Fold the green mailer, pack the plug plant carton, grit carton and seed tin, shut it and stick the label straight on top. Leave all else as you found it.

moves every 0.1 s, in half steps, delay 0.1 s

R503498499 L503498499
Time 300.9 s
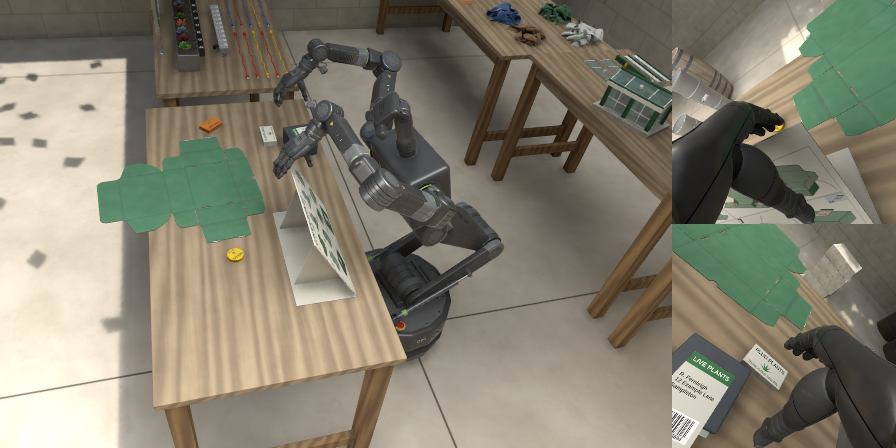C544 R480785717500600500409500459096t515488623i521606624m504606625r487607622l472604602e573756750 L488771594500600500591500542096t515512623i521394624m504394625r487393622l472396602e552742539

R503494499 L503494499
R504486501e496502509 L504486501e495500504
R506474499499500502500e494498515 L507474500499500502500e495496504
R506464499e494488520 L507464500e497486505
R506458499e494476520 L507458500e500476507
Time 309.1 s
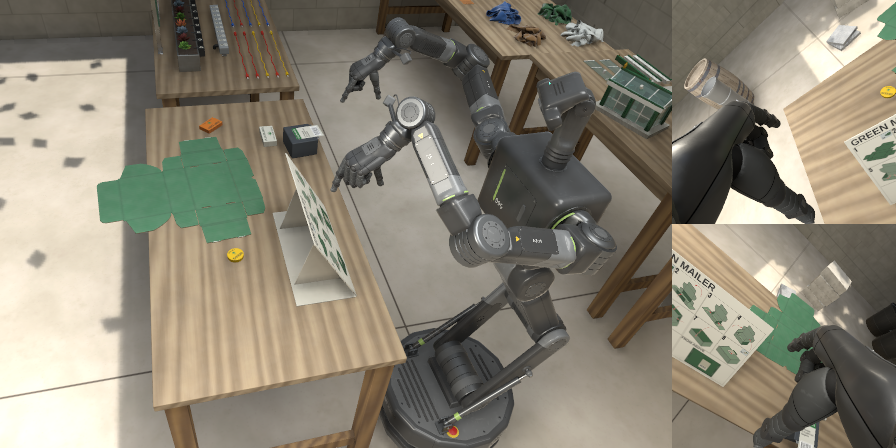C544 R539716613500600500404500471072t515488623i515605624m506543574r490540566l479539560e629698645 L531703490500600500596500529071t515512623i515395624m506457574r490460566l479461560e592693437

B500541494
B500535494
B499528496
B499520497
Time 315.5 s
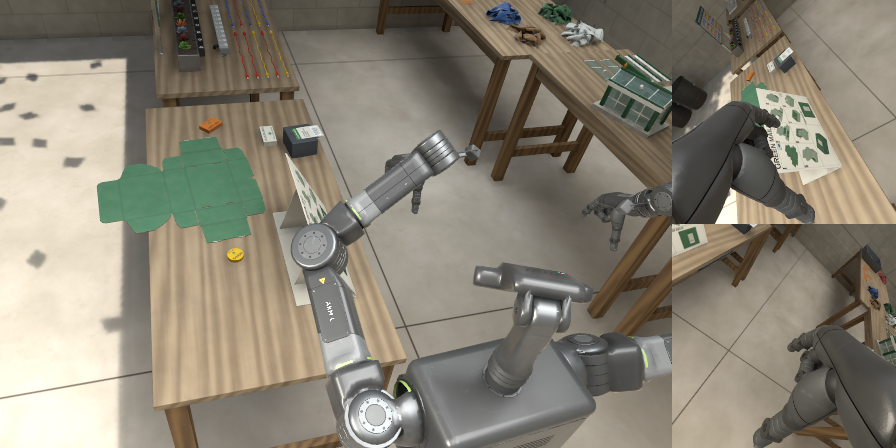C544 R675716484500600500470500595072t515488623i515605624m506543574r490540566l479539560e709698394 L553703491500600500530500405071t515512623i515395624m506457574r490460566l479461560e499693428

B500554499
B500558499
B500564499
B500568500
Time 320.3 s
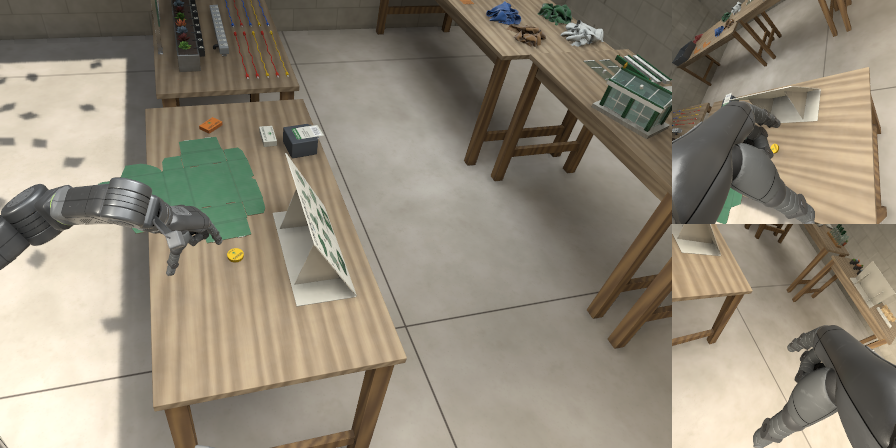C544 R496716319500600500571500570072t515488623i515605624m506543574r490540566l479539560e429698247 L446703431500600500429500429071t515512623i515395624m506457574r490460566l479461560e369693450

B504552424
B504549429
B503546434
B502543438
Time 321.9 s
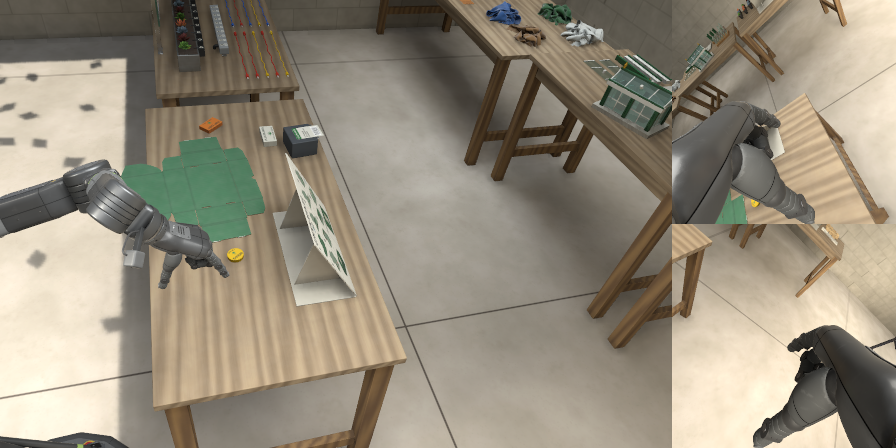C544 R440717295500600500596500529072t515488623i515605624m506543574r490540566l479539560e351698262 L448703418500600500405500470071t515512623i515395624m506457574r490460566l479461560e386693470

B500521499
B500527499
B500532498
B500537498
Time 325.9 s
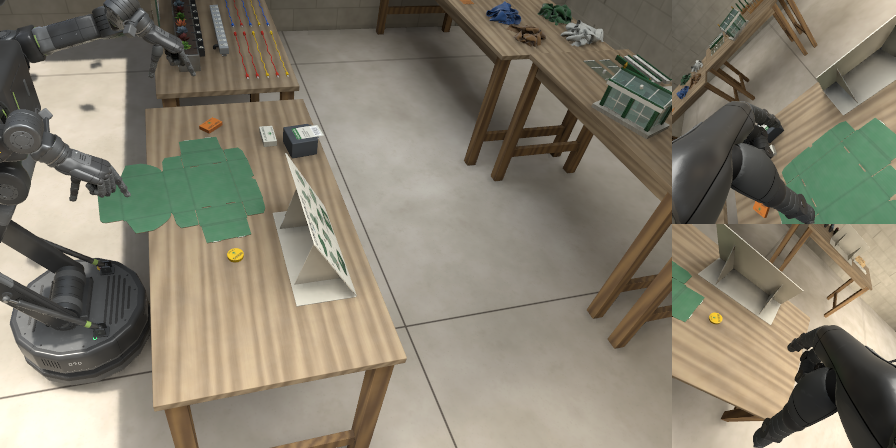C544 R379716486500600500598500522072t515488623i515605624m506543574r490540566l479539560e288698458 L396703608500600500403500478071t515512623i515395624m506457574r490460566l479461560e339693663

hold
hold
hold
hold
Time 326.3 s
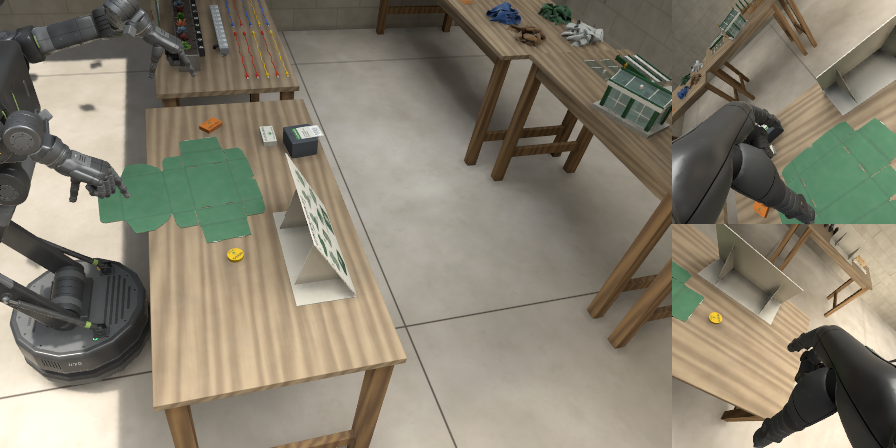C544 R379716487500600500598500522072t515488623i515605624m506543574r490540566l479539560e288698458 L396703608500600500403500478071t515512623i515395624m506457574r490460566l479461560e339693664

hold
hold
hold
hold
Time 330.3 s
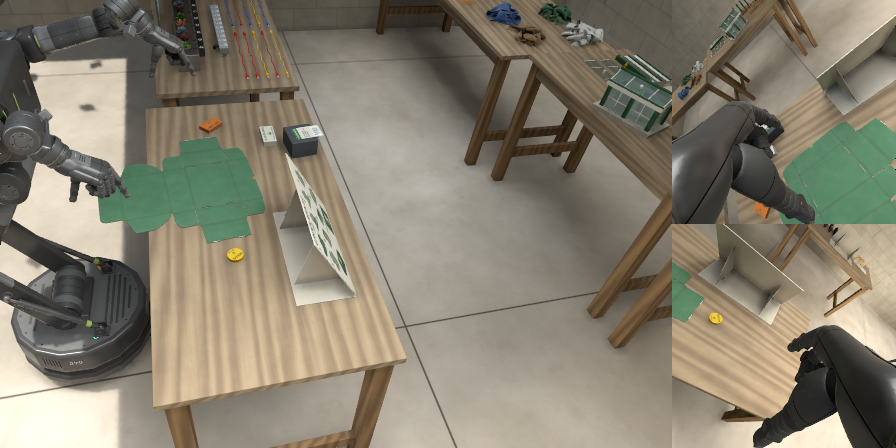C544 R379717488500600501598500521072t515488623i515605624m506543574r490540566l479539560e288698462 L397702609501600501402501479071t515512623i515395624m506457574r490460566l479461560e341693668

B523535488
B519528491
B510515496
hold
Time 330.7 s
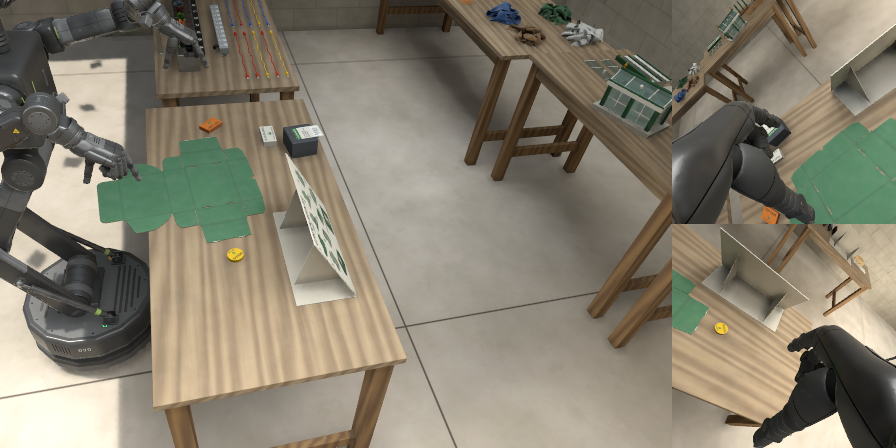C544 R383716504499600498598501519072t515488623i515605624m506543574r490540566l479539560e290698475 L405703625500600499402499481071t515512623i515395624m506457574r490460566l479461560e348693679

hold
hold
hold
hold
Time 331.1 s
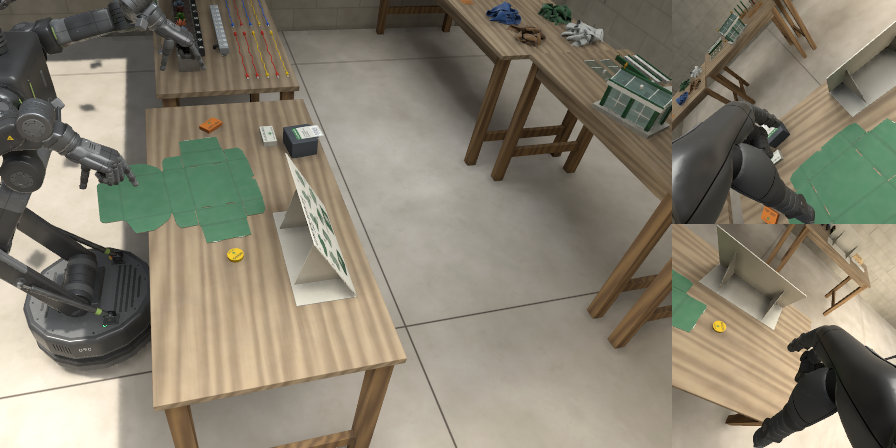C544 R381717497500600500598500519072t515488623i515605624m506543574r490540566l479539560e290698474 L402702618501600501402501481071t515512623i515395624m506457574r490460566l479461560e347693678

hold
hold
hold
hold
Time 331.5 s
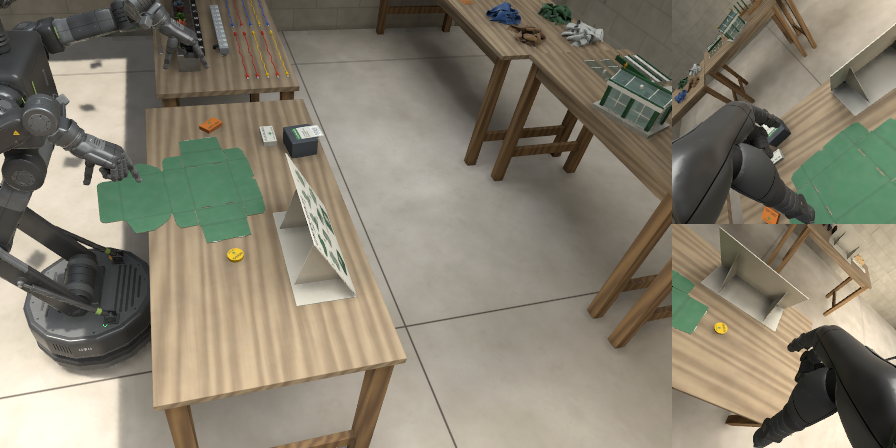C544 R382716501499600499598501519072t515488623i515605624m506543574r490540566l479539560e290698475 L404703622500600500402500481071t515512623i515395624m506457574r490460566l479461560e347693678

hold
L498498503
L500504510499502502500
L502512511497504501500
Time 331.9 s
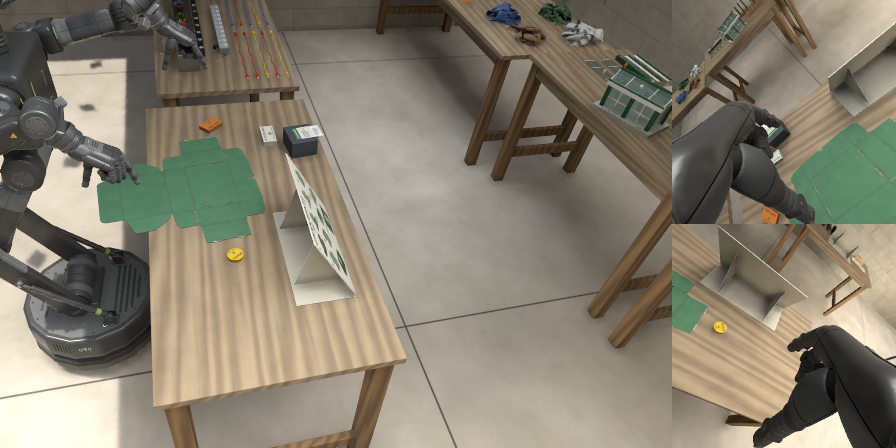C544 R382716500500600500598500519072t515488623i515605624m506543574r490540566l479539560e290698475 L403703620500600500402500481071t515512623i515395624m506457574r490460566l479461560e347693678

L506522509496508502500
L507534507495512504500
R499498502 L508546510492518504500e507548522
L510556514492520504500e504562529
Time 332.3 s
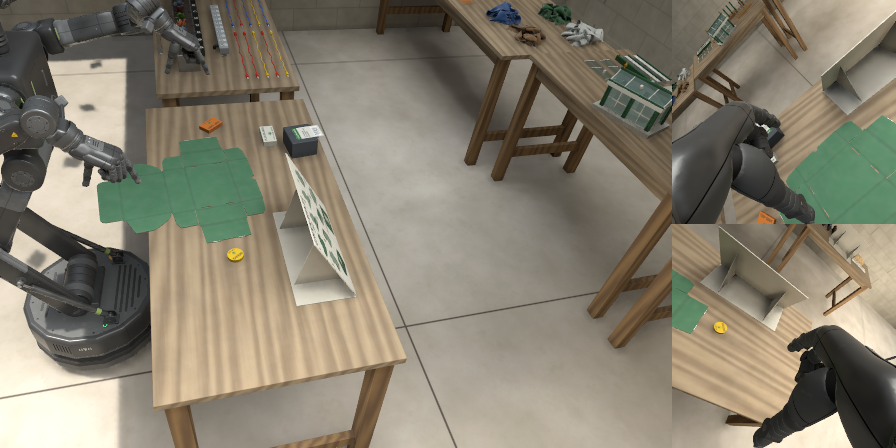C544 R382716500500600500598500519072t515488623i515605624m506543574r490540566l479539560e290698475 L405710622498600496401497490071t515512623i515395624m506457574r490460566l479461560e348700682

L511564520489522505500e502568533
L507572522488524504500e497578537
L503580524486526503500e492588540
L500588524486526500500e484594545
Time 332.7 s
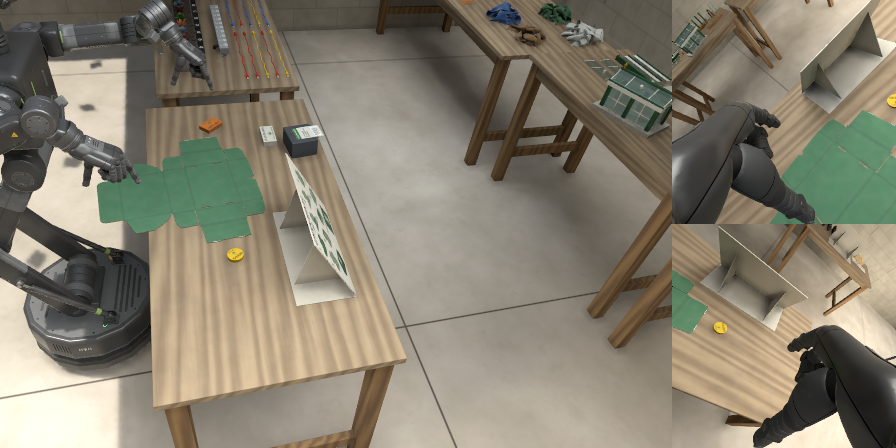C544 R382716500500600500598500519072t515488623i515605624m506543574r490540566l479539560e290698475 L406725625494599489400495507071t515512623i515395624m506457574r490460566l479461560e348716690

L495590528485526497500e475598546
L490598532485526497500e465606547
L483596535485526494500e454606546
L477600537485524490500e443606548
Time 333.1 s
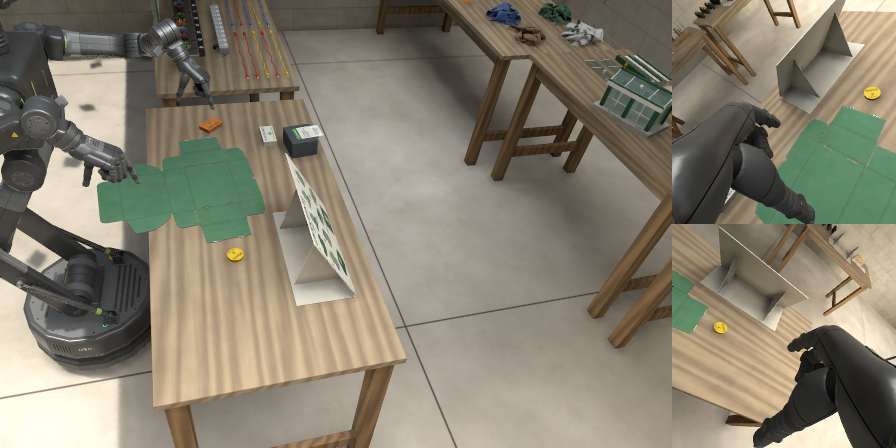C544 R382716500500600500598500519072t515488623i515605624m506543574r490540566l479539560e290698475 L405744631493598480403499526071t515512623i515395624m506457574r490460566l479461560e341737700

L467598541486522488500e431602547
L460596540489520488500e423594544
L454590541491520484500e414584543
L447588541494518484500e408576541
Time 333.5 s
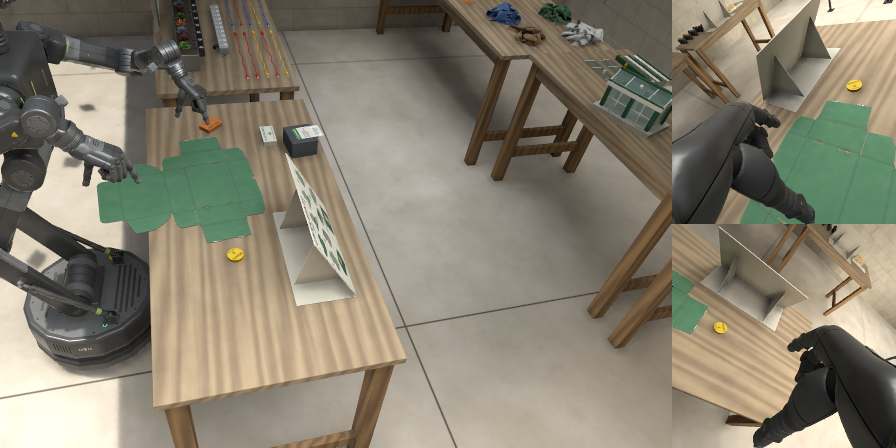C544 R382716500500600500598500519072t515488623i515605624m506543574r490540566l479539560e290698475 L397764638500596473409511540071t515512623i515395624m506457574r490460566l479461560e324756710

L444578539495516482500e405566539
L439570536498514482500e403554535
L437564535500514483500e402544532
L436556533503514482500e404532531
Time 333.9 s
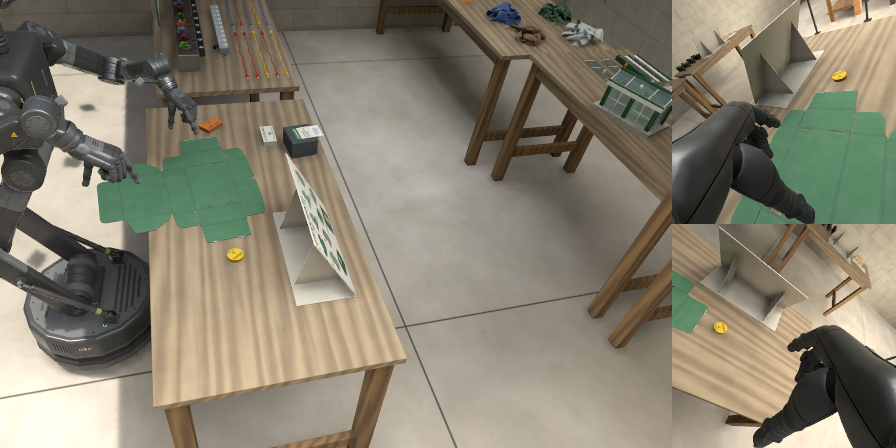C544 R382716500500600500598500519072t515488623i515605624m506543574r490540566l479539560e290698475 L386779646509595471416523549071t515512623i515395624m506457574r490460566l479461560e304768717

L436548529504512483500e409522527
L437540525504512483500e413514525
L440532520503512485500e421506523
L445526516505510486500e430500520
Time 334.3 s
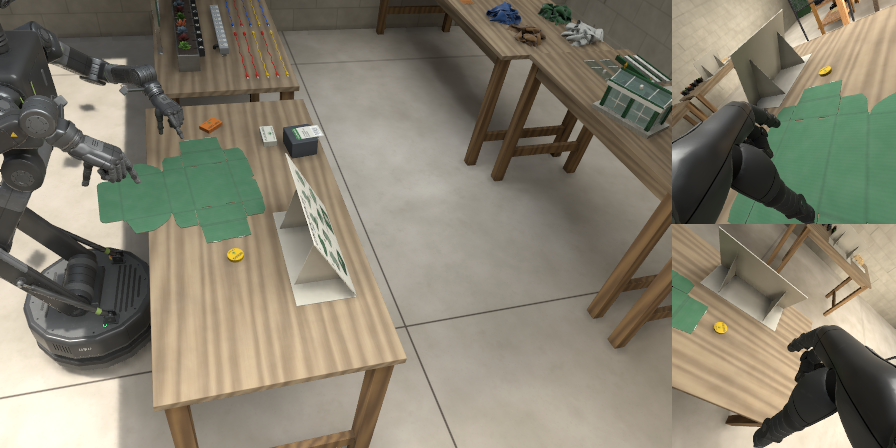C544 R382716500500600500598500519072t515488623i515605624m506543574r490540566l479539560e290698475 L373788650518594473424531557071t515512623i515395624m506457574r490460566l479461560e286771722

L452518513506508487500e440496517
L459514510505508489500e449494514
L467512509503508492500e460494512
L475508507502506494500e469494510
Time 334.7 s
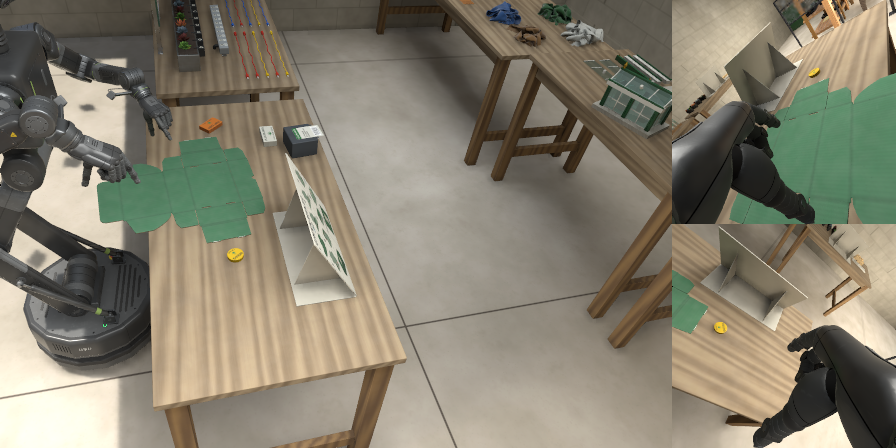C544 R382716500500600500598500519072t515488623i515605624m506543574r490540566l479539560e290698475 L364791652525594475430535562071t515512623i515395624m506457574r490460566l479461560e275770725

L481504504502504497500e478496507
L489502505502502497500
hold
L501500503
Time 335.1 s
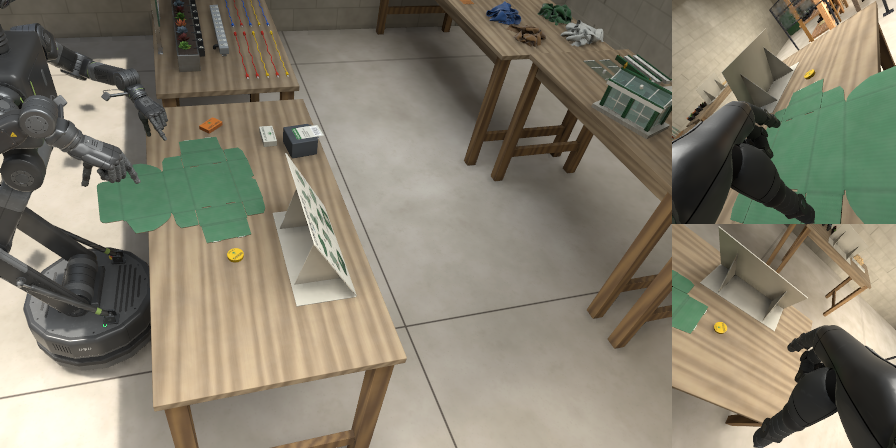C544 R382716500500600500598500519072t515488623i515605624m506543574r490540566l479539560e290698475 L361792653527593476432536564071t515512623i515395624m506457574r490460566l479461560e272770726

hold
hold
L502500501
hold
L502500504
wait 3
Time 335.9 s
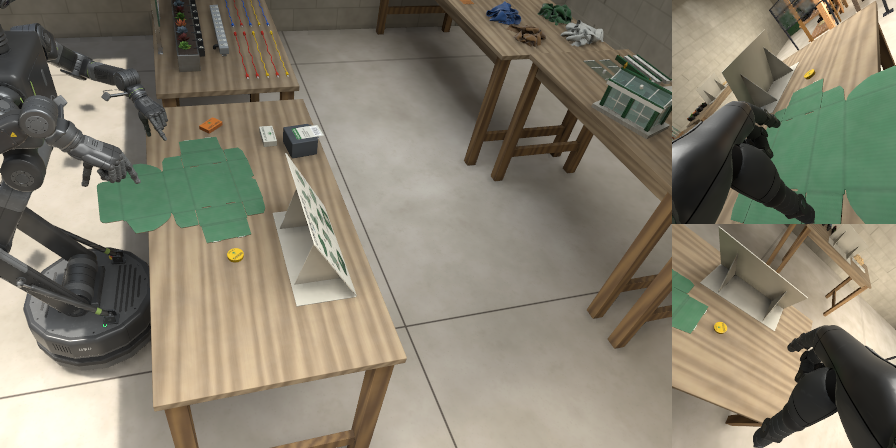C544 R382716500500600500598500519072t515488623i515605624m506543574r490540566l479539560e290698475 L361792653526593476432536564071t515512623i515395624m506457574r490460566l479461560e272770726

R503500502
R512512504
R530534509497500498500
R552560516495502497500
R568586528493500495500e549536495
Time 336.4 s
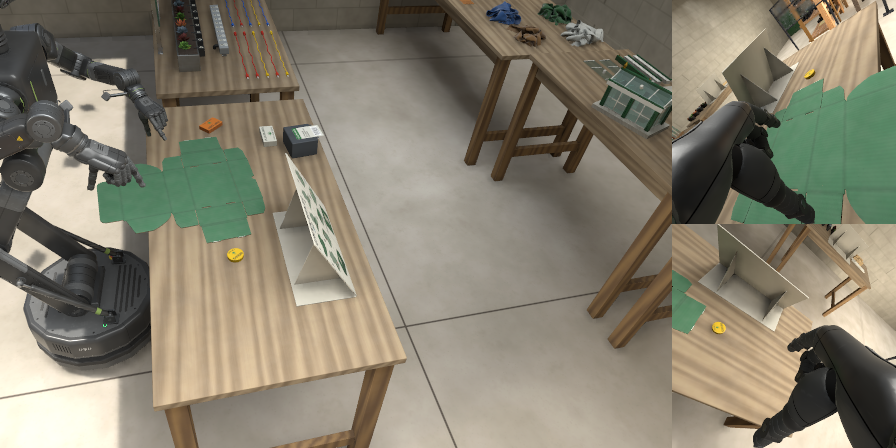C544 R387723501501600498598499518072t515488623i515605624m506543574r490540566l479539560e293700474 L361792653527593476432536564071t515512623i515395624m506457574r490460566l479461560e272770726

R580610543493496493500e561550496 L503500502
R585628563492492490500e566556499
R580640589495486487500e571562506
R567648617497478483500e572572511
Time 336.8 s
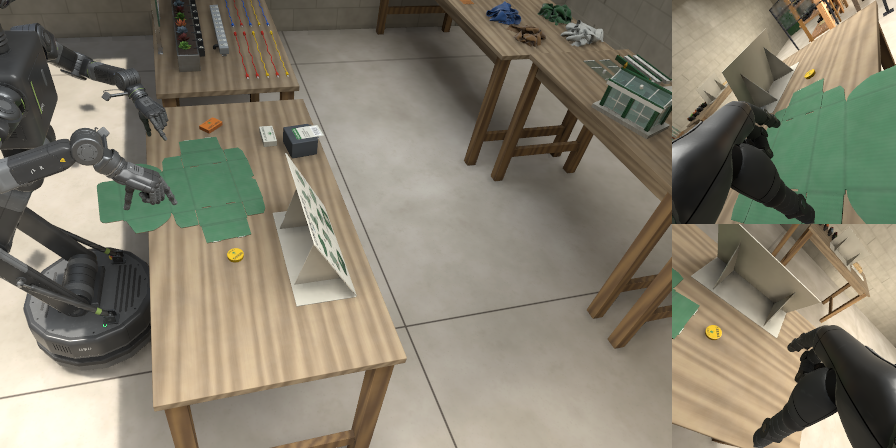C544 R403748513507600494597494524072t515488623i515605624m506543574r490540566l479539560e307711475 L362792653526593476432536564071t515512623i515395624m506457574r490460566l479461560e272770726

R547644644502468480500e571574517
R522636666506462480500e566572524
R498624683511458481500e563574529
R474604686517456483500e553574532
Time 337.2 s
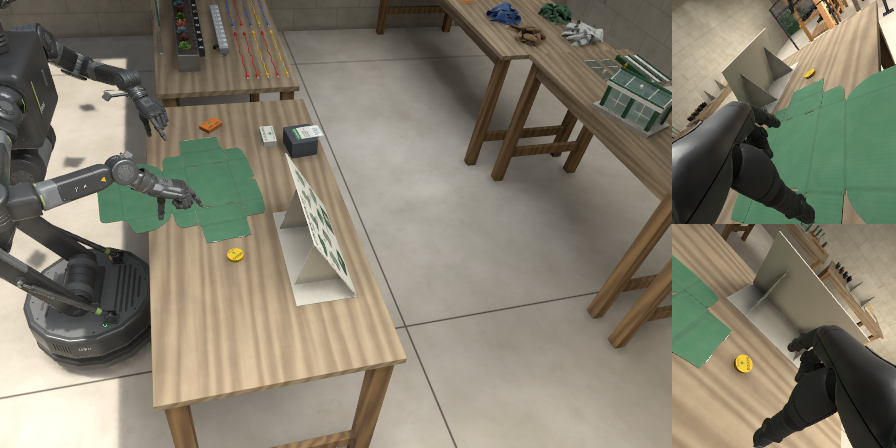C544 R409777545520598502587481546072t515488623i515605624m506543574r490540566l479539560e321727479 L362792653526593476432536564071t515512623i515395624m506457574r490460566l479461560e272770726

R453582674520456485500e541568533
R442564654521460488500e532560532
R442542623517468493500e525542524
R451526588513476495500
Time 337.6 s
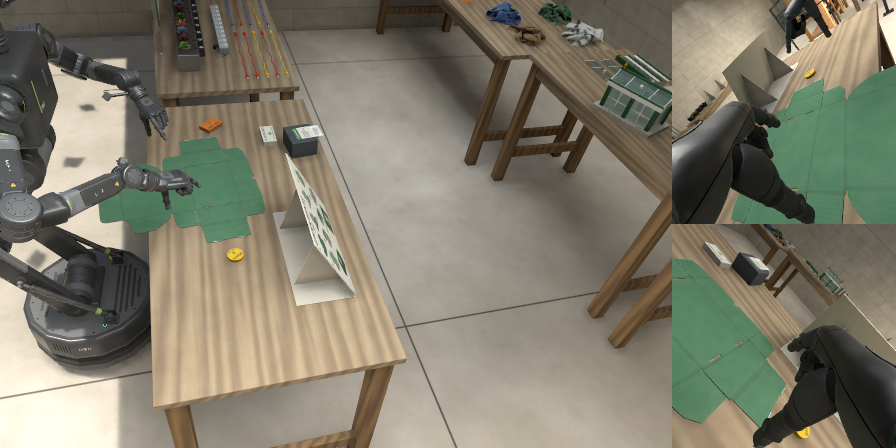C544 R399791577525595521569468564072t515488623i515605624m506543574r490540566l479539560e329739486 L362792653526593476432536564071t515512623i515395624m506457574r490460566l479461560e272770726

R471512548509486497500
R489504519
R498500503500498500500
hold
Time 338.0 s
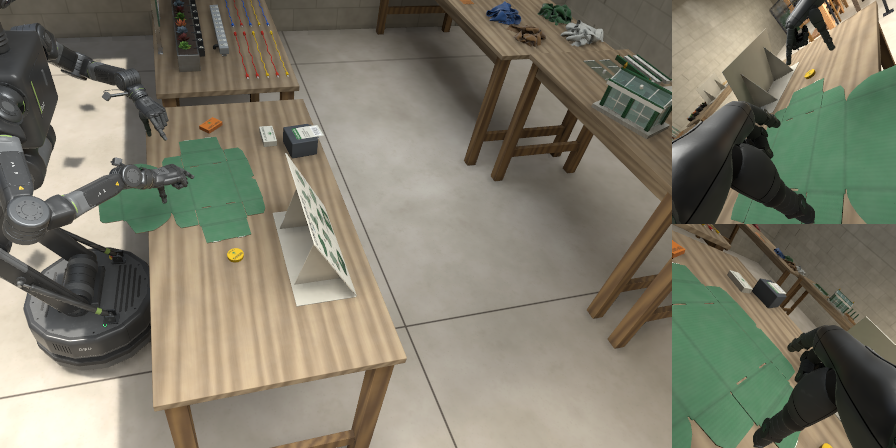C544 R395792583525593526565464567072t515488623i515605624m506543574r490540566l479539560e330742487 L362792653526593476432536564071t515512623i515395624m506457574r490460566l479461560e272770726

hold
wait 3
R502498501
hold
R501498503
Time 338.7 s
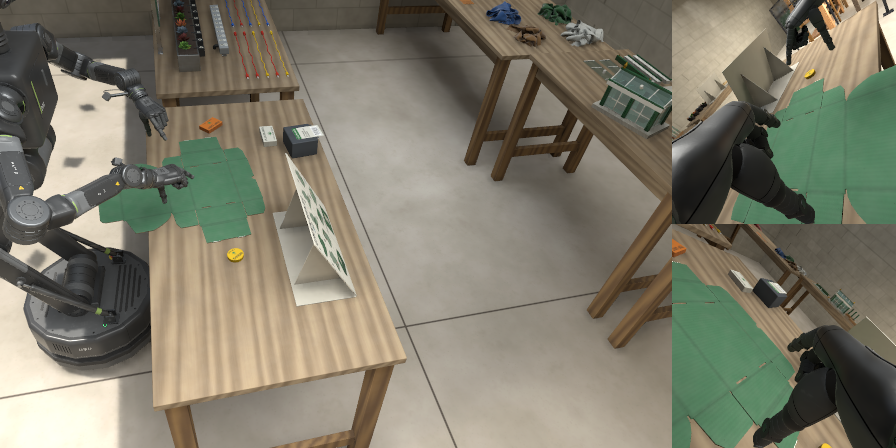C544 R395792583525593526564464568072t515488623i515605624m506543574r490540566l479539560e330742487 L362792653526593476432536564071t515512623i515395624m506457574r490460566l479461560e272770726

R499498502
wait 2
R495526497t500502501i500492502 L495524507t500498501i500508502
R489552495t500507502i500490502 L490550510t500493502i500510502
R488566496t500505502i500494502 L492568509499500502500t500495502i500506502
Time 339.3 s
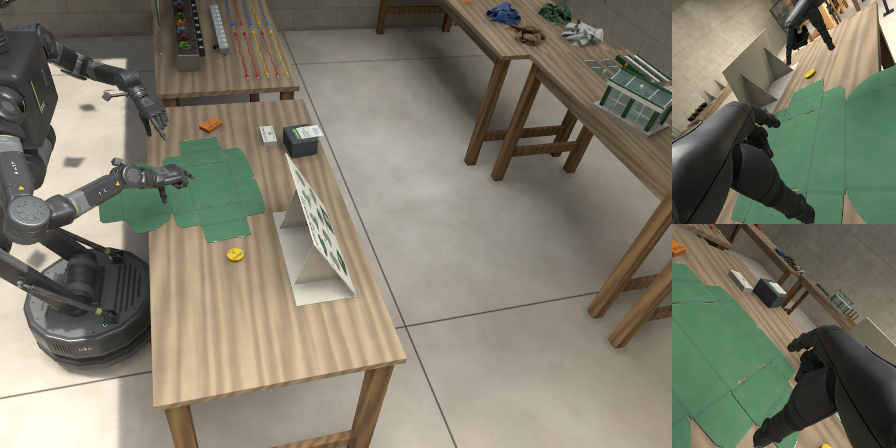C544 R395796583525593526564464568069t515489623i515602625m506543574r490540566l479539560e329744488 L361795654526593476432536564069t515512623i515398625m506457574r490460566l479461560e270770726

R493566500t500510503i500488502m500500499r500501499l500501499 L498568503t500490503i500512502m500500499r500500499l500499499
R498566503t500501500i500499500m500501500r500501500 L503566499t500499500i500501500m500499500r500499500l500499500
R501568506t500502500i500499499 L504566498t500497499i500501499r500499500
R502568508t500500499m500500501r500500501l500500501 L503568495m500500501r500500501
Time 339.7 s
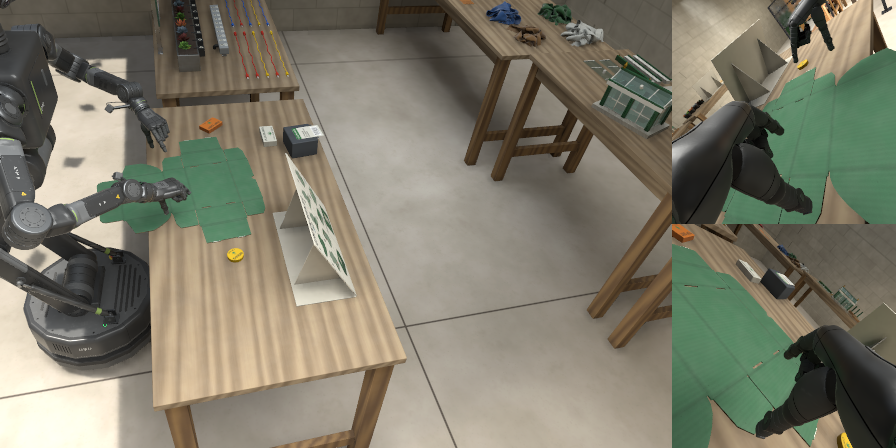C544 R393809583525593526564464568057t515496625i515592627m506544574r490541566l478539559e327752491 L361809654526593475432536564057t515504625i515408627m506456574r490460566l478461559e268772724

R500566507500500500500t500502499 L503564495t500498499
R499548504t500506501i500493501m500499500r500499500l501500500 L504548498t500489501i500512501m500500499r500500499l501500499
R501530503t500518501i500481501m500500497r500500497l501500498 L502532501t500499500i500499500m501500500r500500499l500501500
R502520501t499500500i500501500m501500500r500500499l501500500 L500522500i500498500m501500500
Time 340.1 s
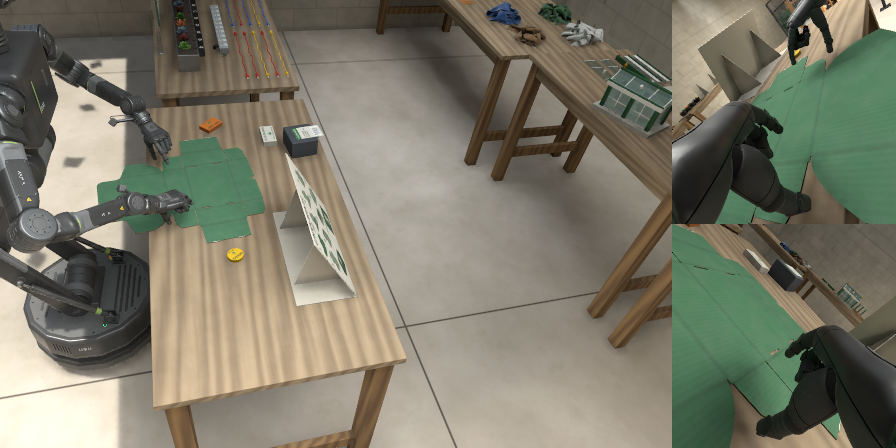C544 R393821584525593526564464568053t515499625i515592626m506543574r490540566l479539560e326758494 L362821654526593475432536564050t515498625i515410626m506456574r490460566l479460559e268775721

R500520500t500496499m500500501r500500501 L500518500m500500501
R500512500 L500512500t500503500
Rt500490498r500500501
Rt501488498 L500512500t499504500
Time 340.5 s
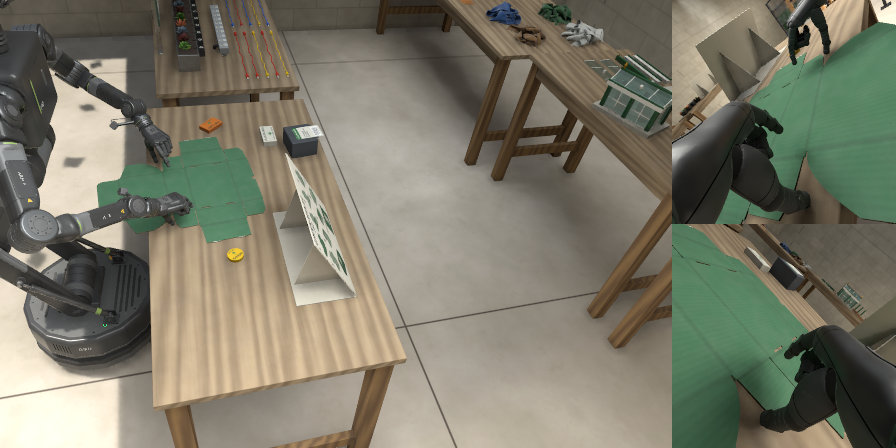C544 R393823584525593526564464568047t515507625i515594626m506543575r490540566l479539560e326759495 L361823654526593476432536564053t515499625i515405626m506456575r490460566l478461560e268775721

Rt501487498 Lt500505500
Rt501485498 Lt499506499
R497510508t501484498 L506510492
R495508525t501484498 L515508479t499507499
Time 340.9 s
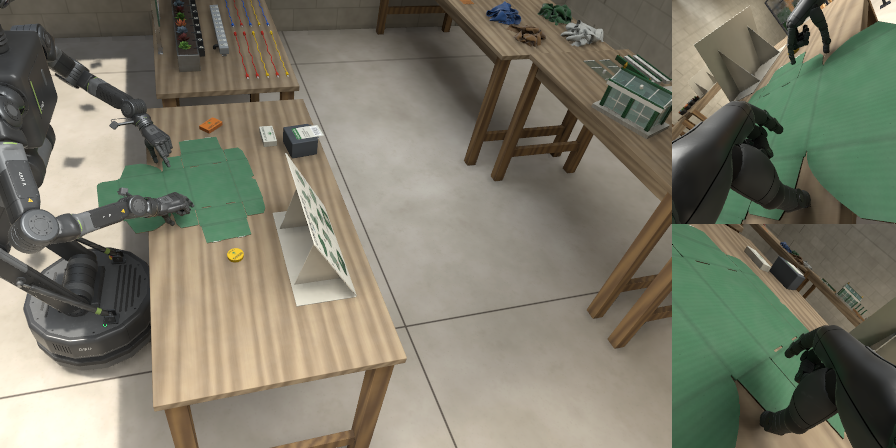C544 R394823585525593526564464568050t515504625i515595626m506543575r490540566l479539560e326759495 L362823654525594476432535564053t516499625i515405626m506456575r490460566l478461560e269775720

R493506542502500501500t502485498 L524506465
R493506549t505488498 L527506460
R474506548502494501500t508493499 L540504481497494498500t501494501
R438506545503484499500t510499501 L561504525497484498500t502491502
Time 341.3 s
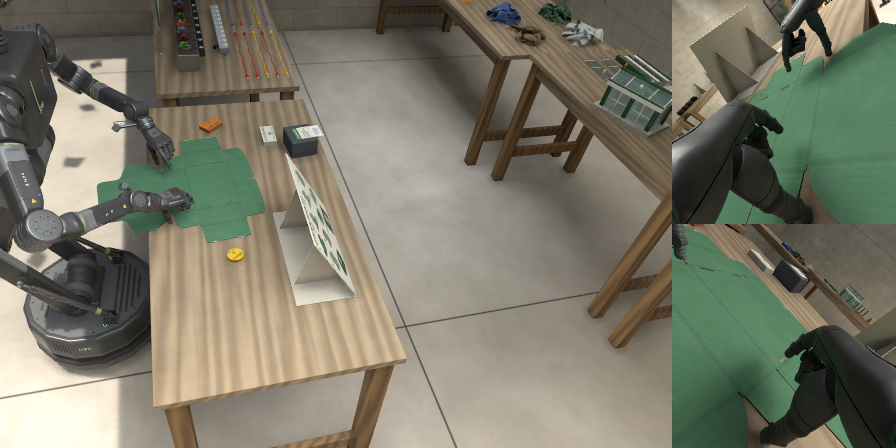C544 R392822592524594525564465568066t509489622i515595626m506543575r490540566l479539560e328763499 L366822648525594476431534564065t513511623i515405626m506456575r490460566l478461560e273780715

R418506545503476499500t510502501 L581504558498474496500t501490502e522512481
R422506550503474499500t510504502 L593504566496472495500t498491501e530512477
R437508559502472501500t511505501 L596504559496472495500t497493501e539514471
R450506562503472502500t509506501 L602502553497472493500
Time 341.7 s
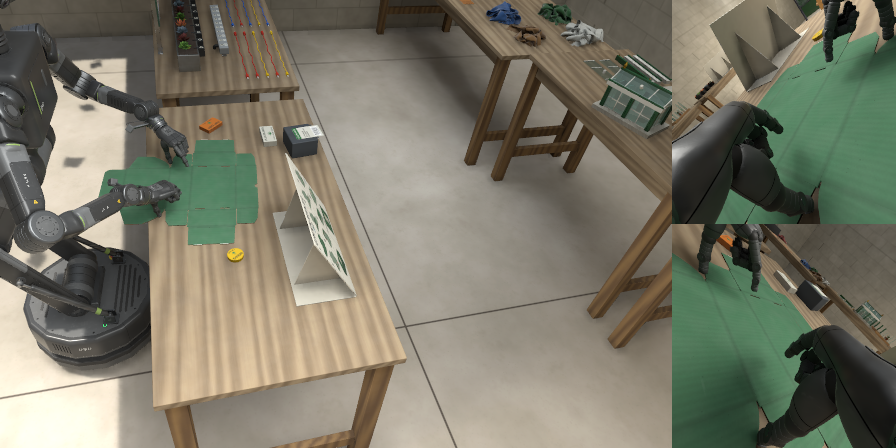C544 R378822601520594529552465578064t513490623i515595626m506543575r490540566l479539560e328763500 L382822658530593480422536551056t517502624i515405626m506456575r490460566l478461560e280782711

R459506566503476502500t509507501 L606502544497472493500t496497500
R462506573503484499500t507507501e522524539 L608502538497472491500
R460504582503490499500t504506501 L607502528497470491500
R458504590 L606500515498470492500t497500500
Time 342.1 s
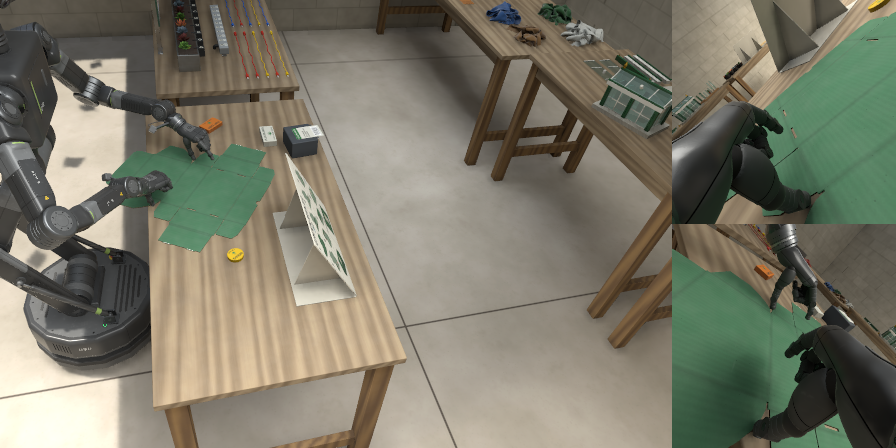C544 R369822615515594532539465585058t519496624i515595626m506543575r490540566l479539560e334766507 L403822666537592484415540535053t516499625i515405626m506456575r490460566l478461560e292785701

R461504595503498499500t501504501 L603500498498474492500t497501500
R468504599t500503501 L602500483498476492500t498501500
R473502588t499502501 L586502460499482494500
R470502572t499502501 L565504433t501500500
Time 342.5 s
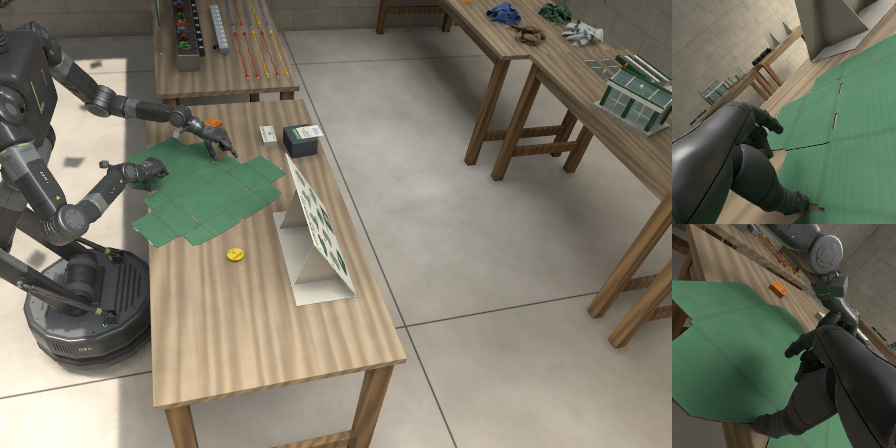C544 R362822633515593533538464585055t518499625i515595626m506543575r490540566l479539560e334777522 L424822666543590490412544519055t512501624i515405626m506456575r490460566l478461560e307785686

R466500552t500502500 L541504412
R463498535t500501500 L518504400
R469496520 L503502415t505501501
R484496509t500499500 L496502453t506502501
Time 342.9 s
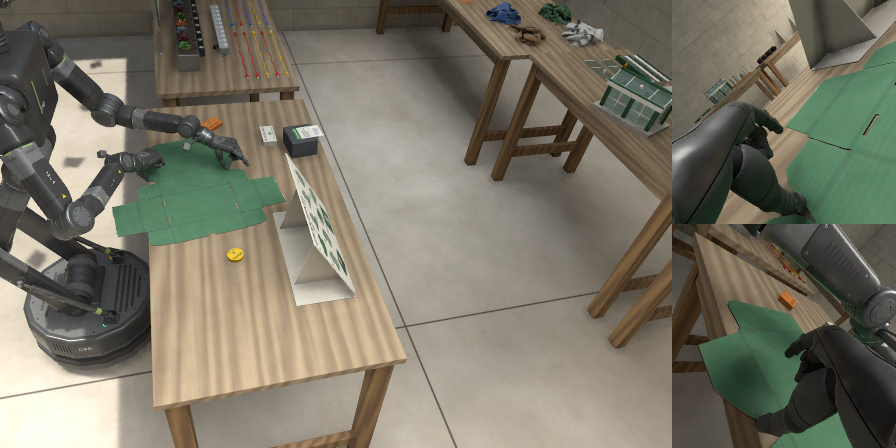C544 R356822643515593533538464585053t516501625i515595626m506543575r490540566l479539560e331782529 L432822648544590491412545518054t510500624i515405626m506456575r490460566l478461560e313785670

R509482497501504498500t499498500 L485486494500502500500t506503500
R535456485501510498500e519484486 L465458512500510500500t507502500e473512547
R560442473503516499500 L440444524500516500500e461508595
R579454462503518499500 L417456533501518503500t500500499e448502617
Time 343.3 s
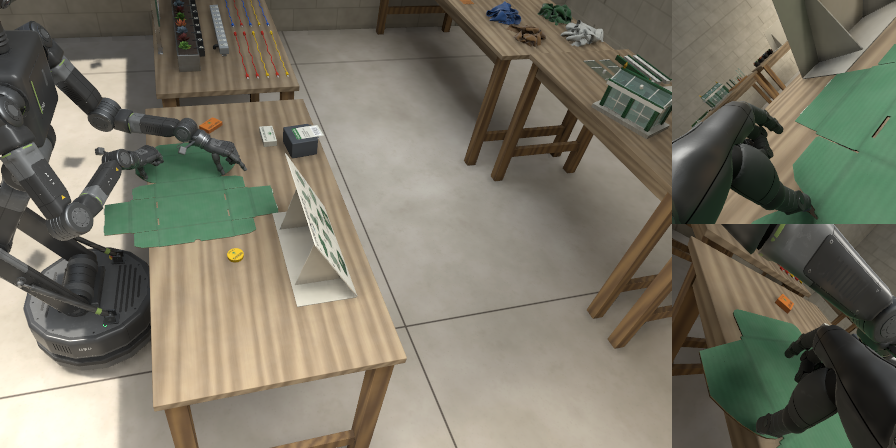C544 R359817641517593533542463583055t516499625i515595626m506543575r490540566l479539560e333780527 L427816647543589490413545522056t517502625i515405626m506456575r490460566l478461560e309787678

R591474460501518498500 L403476535499518504500t498500500e436500611
R594488458502516497500 L398486534501520503500
R598490460502518497500 L395492532501520503500
R599494466502518497500 L395494525502520504500
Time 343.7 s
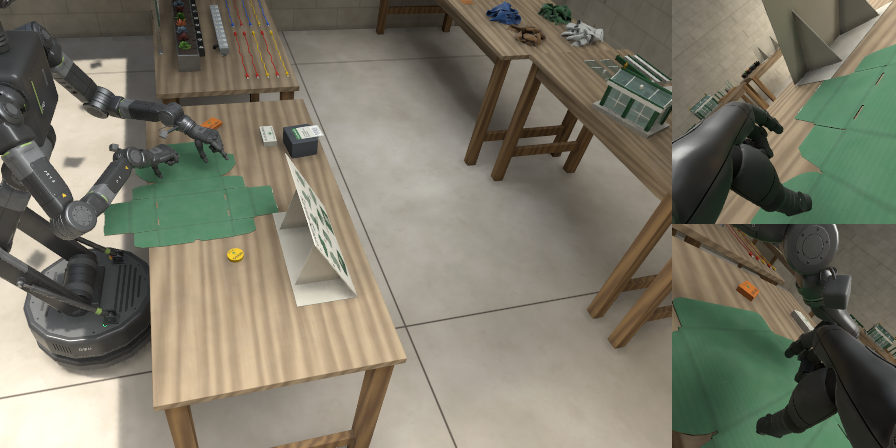C544 R378812633522592532551461577055t516499625i515595626m506543575r490540566l479539560e337775523 L408812653540590485416543533056t516502624i515405626m506456575r490460566l478461560e294786698

R601494480502518497500 L394494509501520506500
R603496496504518498500 L392496494501520506500
R602498514504518498500 L396498474501518503500
R596498530502518497500 L403498457501518503500
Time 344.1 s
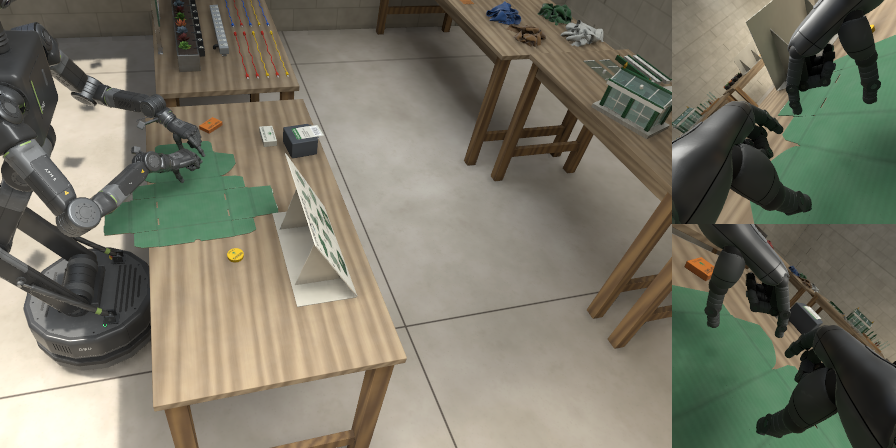C544 R400811631527591531560459569055t516499625i515595626m506543575r490540566l479539560e342774528 L387811654535592481420540545056t515502625i515405626m506456575r490460566l478461560e280784709

R590500545502518497500e531502582 L410498443501518503500
R586498559502518497500e529502595 L417500433502518504500
R580500567502520497500e523500608 L422502427502518504500
R576504569502520497500e517498616 L425504426501518503500
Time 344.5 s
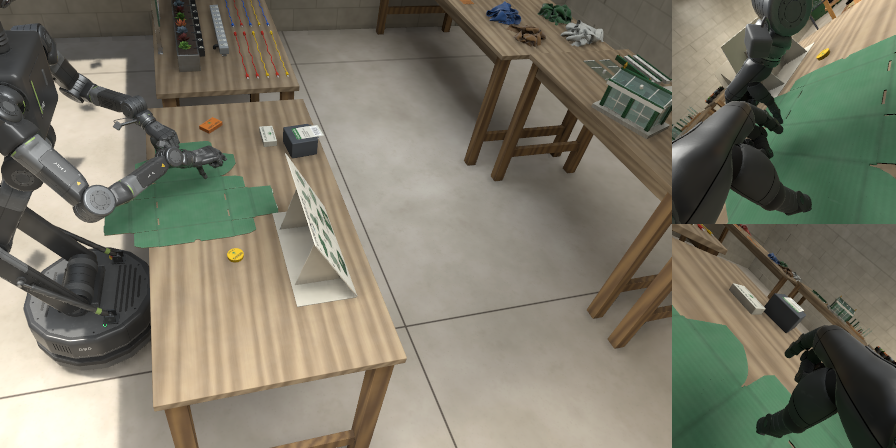C544 R419811641532590529567457560055t516499625i515595626m506543575r490540566l479539560e348774547 L369812641531592478425538555056t515502625i515405626m506456575r490460566l478461560e271785708

R573512567502520497500 L428514428501518503500
R564528559502518497500 L435530436502518504500
R542530541501514496500 L454528454501514503500
R518518520499508497500 L475516476
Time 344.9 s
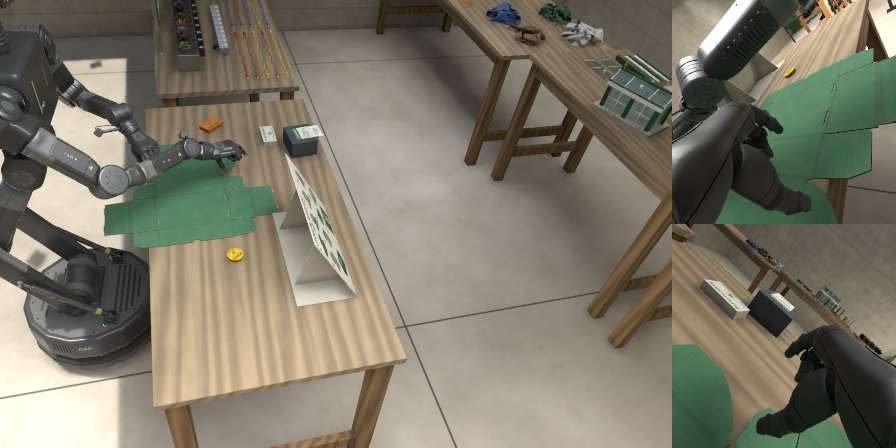C544 R433815653536589526574455550055t516499625i515595626m506543575r490540566l479539560e349771570 L355816627526593476432536564056t515502625i515405626m506456575r490460566l478461560e267787705

L493504493
hold
hold
hold
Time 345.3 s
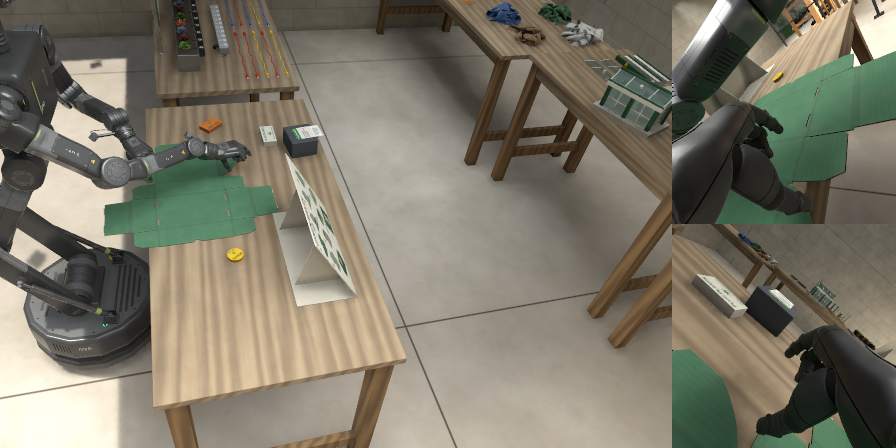C544 R434817655538589525575455549055t516499625i515595626m506543575r490540566l479539560e349771571 L353817626526593475433536565056t515502625i515405626m506456575r490460566l478461560e266787705

hold
hold
L499496497
L498496496
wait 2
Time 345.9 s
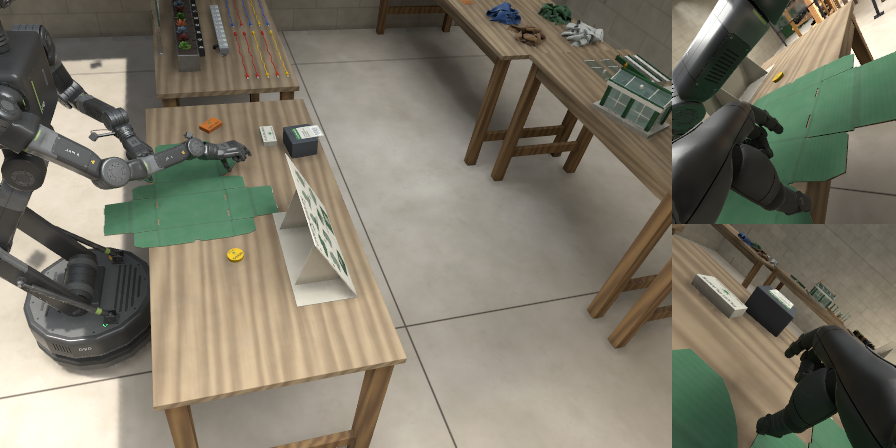C544 R434817655538589525575455549055t516499625i515595626m506543575r490540566l479539560e348771571 L353817626526593475433536565056t515502625i515405626m506456575r490460566l478461560e266787704

hold
R506510509e505490518 L512512482
R511520520e508480537 L523522467
R509524516e505480535 L519524472
